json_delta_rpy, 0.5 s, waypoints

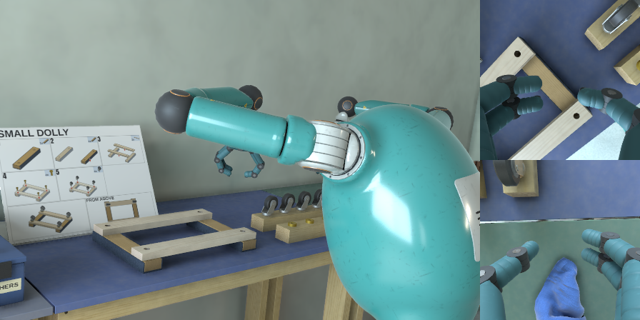R 415 -412 134, 6 26 -96, 98 -18 1, 47, tips 0 -32 146, 12 32 147, -12 32 146. L 428 74 178, 23 -22 -95, -83 -55 -7, 34, tips 0 26 130, 12 -25 131, -12 -25 130. Base. Camera -546 1329 535, 60 -78 -19, -78 -62 9

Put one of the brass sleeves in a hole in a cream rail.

{"right": {"position": {"x": 0.0, "y": -0.1, "z": 0.2}, "thumb": {"thumb_x": 0.0, "thumb_y": 0.0, "thumb_z": 0.1}, "index": {"index_x": 0.0, "index_y": -0.2, "index_z": -0.1}, "middle": {"middle_x": 0.0, "middle_y": -0.3, "middle_z": -0.1}}, "left": {"position": {"x": -114.9, "y": -118.8, "z": -107.7}, "rotation": {"roll": 12.0, "pitch": 15.3, "yaw": -21.9}, "thumb": {"thumb_x": 0.0, "thumb_y": -1.0, "thumb_z": -0.1}, "index": {"index_x": 0.0, "index_y": 0.0, "index_z": 0.3}, "middle": {"middle_x": 0.0, "middle_y": -0.3, "middle_z": 0.1}}, "base": {"forward": 0.0, "left": 0.1, "turn_left": 0.0}}
